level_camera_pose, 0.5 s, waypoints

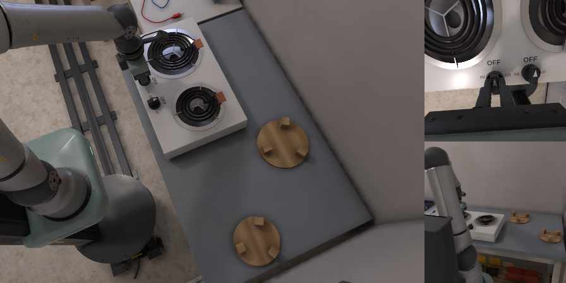R -213 754 479, 0 100 0, 40 0 -92, 13. Base. Camera 868, -1 94 34, 100 1 0
R447689370500600500540500408013 B500500500

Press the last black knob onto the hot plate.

R447691370500600500540500408000 B500501500
